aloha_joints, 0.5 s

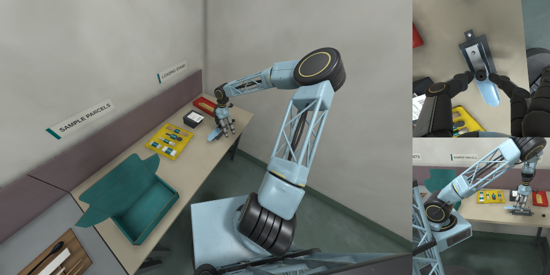R joints 40 51 55 103 -51 55 -165, 723 -23 83, 0 0 -100, -93 -38 0, 33, tips 0 -29 176, 30 124 157, 0 27 178, -30 124 157. Torso joints 472. Camera 16 192 818, 63 -10 -77, -15 -99 0
[0.701, 0.894, 0.957, 1.800, -0.899, 0.953, -2.874, 0.21, 0.000, -0.029, 0.176, 0.030, 0.124, 0.157, 0.000, 0.027, 0.178, -0.030, 0.124, 0.157, 0.472]

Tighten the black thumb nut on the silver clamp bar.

[0.706, 0.894, 0.958, 1.800, -0.892, 0.947, -2.865, 0.13, 0.000, -0.022, 0.176, 0.030, 0.124, 0.158, 0.000, 0.020, 0.178, -0.030, 0.124, 0.157, 0.472]
